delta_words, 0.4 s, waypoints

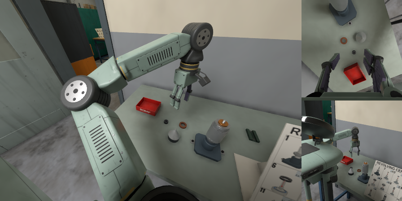R 137 283 354, 1 100 -1, -81 0 -59, 68. Base. Camera 481, 0 62 78, 100 0 0

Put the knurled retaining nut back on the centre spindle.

R left 43 down 104 away 35 ccw 18 B500500500
